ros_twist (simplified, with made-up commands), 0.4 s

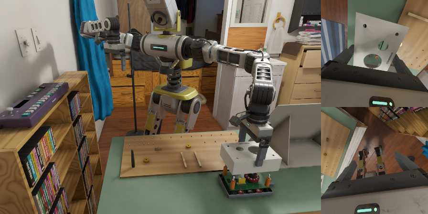R 321 -118 327, 0 0 -100, 0 -100 0, 110. L 370 612 147, 0 -1 -100, -69 -72 1, 105. Base. Camera 1013 748 569, -71 -58 -40, -63 78 0

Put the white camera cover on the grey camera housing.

right_twist: {linear: {x: 0.000, y: 0.000, z: 0.000}, angular: {x: 0.00, y: 0.00, z: 0.00}}
right_gripper: {position: 0.110}
left_twist: {linear: {x: 0.005, y: 0.006, z: -0.032}, angular: {x: 0.00, y: 0.00, z: -0.04}}
left_gripper: {position: 0.096}
cmd_vel: {linear: {x: 0.000, y: 0.000}, angular: {z: 0.000}}
